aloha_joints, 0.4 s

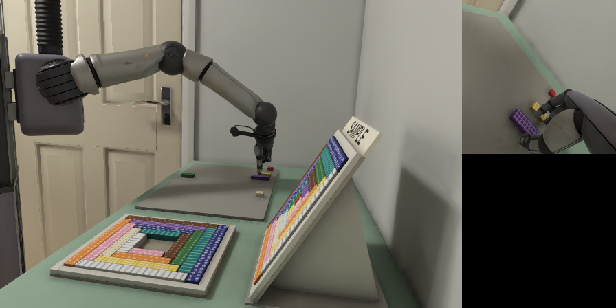R joints 111 5 -27 60 -108 60 72, 613 -234 45, -1 -1 -100, 61 79 -1, 19, tips 12 17 105, 13 61 105, 6 37 62, -9 34 55. Torso joints 719. Base. Camera 18 -1165 302, 46 87 -19, 89 -46 3
[1.930, 0.079, -0.476, 1.051, -1.884, 1.047, 1.263, 0.24, 0.012, 0.017, 0.105, 0.013, 0.061, 0.105, 0.006, 0.037, 0.062, -0.009, 0.034, 0.055, 0.719, 0.000, 0.000, 0.000]

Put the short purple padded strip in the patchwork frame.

[1.917, 0.080, -0.470, 1.030, -1.876, 1.042, 1.266, 0.23, 0.012, 0.017, 0.105, 0.012, 0.061, 0.105, 0.006, 0.037, 0.062, -0.008, 0.034, 0.054, 0.719, 0.000, 0.000, 0.000]
